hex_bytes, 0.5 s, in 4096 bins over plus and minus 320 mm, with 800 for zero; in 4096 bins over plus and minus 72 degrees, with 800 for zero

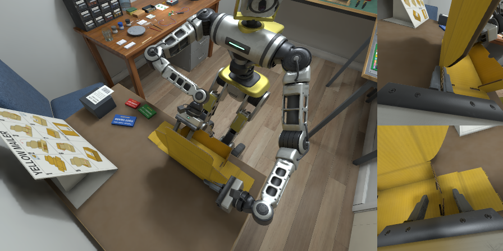R -37 656 377, -45 68 -58, -79 0 61, 60. L 78 657 189, -75 34 57, 60 -1 80, 3. Base. Camera 691, 1 83 56, 100 -1 0

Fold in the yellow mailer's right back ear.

83D7EF86E7FD72C7FECCD800800800800800800FFF800800800
